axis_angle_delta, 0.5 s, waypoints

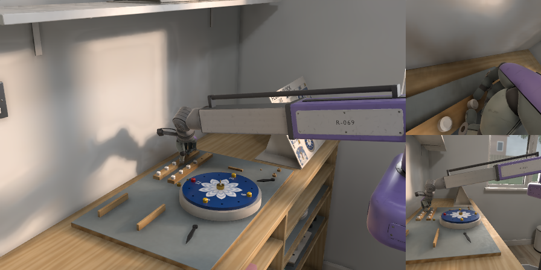R 876 -178 24, -1 0 -100, 56 -83 0, 4, tips 17 31 104, 18 64 105, 6 36 87, -8 32 78, -18 32 70. Base. Camera 25 978 650, 52 -79 -34, -83 -55 1

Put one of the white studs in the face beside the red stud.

position: 0.0 0.0 -0.2; gripper: 0.0; thumb: 0.0 0.4 0.0; index: 0.0 -0.4 0.0; middle: 0.0 0.0 0.0; ring: 0.0 0.0 -0.1; little: 0.0 0.0 0.1
base: 0.0 0.0 0.0
